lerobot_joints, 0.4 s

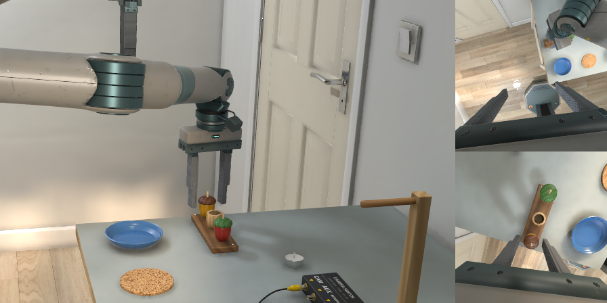R joints 88 10 -100 65 -87 80 -51, 720 -34 58, 0 0 -100, -96 -27 1, 60. L joints 112 28 -88 102 112 -98 75, 552 101 347, 0 0 -100, 0 -100 0, 128. Torso joints 681. Camera 435 -1560 673, 20 93 -31, 98 -19 5
{"right_j1.pos": 88.4, "right_j2.pos": 10.4, "right_j3.pos": -100.2, "right_j4.pos": 65.1, "right_j5.pos": -87.1, "right_j6.pos": 80.0, "right_j7.pos": -50.8, "right_grip.pos": 47, "left_j1.pos": 112.5, "left_j2.pos": 28.2, "left_j3.pos": -87.7, "left_j4.pos": 101.5, "left_j5.pos": 112.0, "left_j6.pos": -98.4, "left_j7.pos": 75.4, "left_grip.pos": 100, "t1.pos": 680.8}

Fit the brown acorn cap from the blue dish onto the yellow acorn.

{"right_j1.pos": 93.0, "right_j2.pos": 12.0, "right_j3.pos": -98.3, "right_j4.pos": 69.0, "right_j5.pos": -84.7, "right_j6.pos": 84.1, "right_j7.pos": -48.9, "right_grip.pos": 47, "left_j1.pos": 112.5, "left_j2.pos": 28.2, "left_j3.pos": -87.7, "left_j4.pos": 101.6, "left_j5.pos": 112.0, "left_j6.pos": -98.4, "left_j7.pos": 75.5, "left_grip.pos": 100, "t1.pos": 681.1}
